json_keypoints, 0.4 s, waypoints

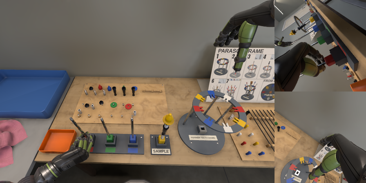R 422 -254 412, 0 0 -100, 100 0 0, 96, tips 15 -12 123, 21 106 124, 4 106 125, -13 107 122, -28 104 102. L 323 216 80, 99 -4 -15, 4 100 -2, 4, tips 15 -35 125, 24 -54 126, 6 -54 126, -10 -40 58, -21 -40 53. Base. Head 0 49. Camera 99 -2 619, 66 0 -75, 0 -100 0
{"right": {"points": [422.3, -253.8, 531.7, 364.1, -253.5, 411.8, 480.1, -253.7, 411.6], "thumb": [14.9, -12.0, 123.1], "index": [21.1, 105.7, 124.2], "middle": [3.9, 106.3, 125.3], "ring": [-12.6, 106.7, 121.6], "little": [-28.2, 104.4, 102.2]}, "left": {"points": [204.6, 221.0, 98.0, 323.7, 228.1, 80.1, 322.8, 204.4, 80.5], "thumb": [14.6, -35.2, 124.5], "index": [23.9, -54.0, 126.2], "middle": [5.8, -53.8, 125.5], "ring": [-9.6, -40.5, 57.7], "little": [-21.2, -39.9, 52.8]}, "base": [0.0, 0.0, 0.000], "head": [-0.001, 0.850]}

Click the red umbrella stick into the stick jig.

{"right": {"points": [423.3, -251.7, 531.9, 365.1, -251.6, 412.0, 481.1, -251.7, 411.8]}, "left": {"points": [206.2, 219.7, 107.0, 324.9, 225.7, 87.8, 324.3, 205.7, 88.0], "thumb": [16.0, -49.3, 119.8], "index": [22.6, -45.9, 123.1], "middle": [5.6, -48.3, 122.3], "ring": [-10.1, -41.3, 56.5], "little": [-21.0, -40.3, 52.3]}, "base": [-0.1, 0.1, 0.000]}
